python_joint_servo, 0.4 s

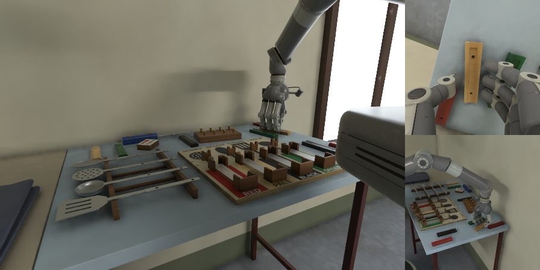R joints -4 59 -2 61 -18 71 -151, 771 41 34, 0 0 -100, -69 73 0, 35, tips 0 -30 176, 30 28 178, 0 28 178, -30 28 178. Torso joints 718. Camera -166 371 248, 97 -2 -26, -3 -100 -2
arm.servo_j([-0.074, 1.025, -0.034, 1.063, -0.309, 1.238, -2.632])
arm.gripper.move(0.035)
arm.move_thumb(0.000, -0.030, 0.176)
arm.move_index(0.030, 0.028, 0.178)
arm.move_middle(0.000, 0.028, 0.178)
arm.move_ring(-0.030, 0.028, 0.178)
torso.move(0.718)

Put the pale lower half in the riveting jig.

arm.servo_j([-0.073, 1.045, -0.031, 1.059, -0.305, 1.218, -2.624])
arm.gripper.move(0.034)
arm.move_thumb(0.000, -0.029, 0.176)
arm.move_index(0.030, 0.026, 0.178)
arm.move_middle(0.000, 0.026, 0.178)
arm.move_ring(-0.030, 0.026, 0.178)
